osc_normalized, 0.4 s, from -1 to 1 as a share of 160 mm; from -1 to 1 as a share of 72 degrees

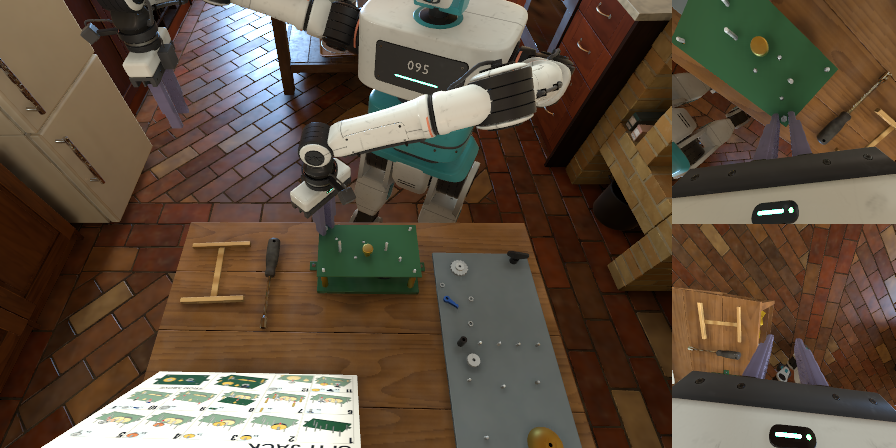R 450 -441 280, 0 0 -100, -88 -48 0, 40. L 454 -65 101, 0 0 -100, 97 -25 0, 17. Base. Camera 844 210 812, -47 -30 -83, -49 87 -3

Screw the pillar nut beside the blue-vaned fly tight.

[0.000, 0.000, 0.000, 0.000, 0.000, 0.000, 0.38, 0.001, 0.000, 0.000, 0.000, -0.001, -0.306, 1.00, 0.000, 0.000, 0.000]
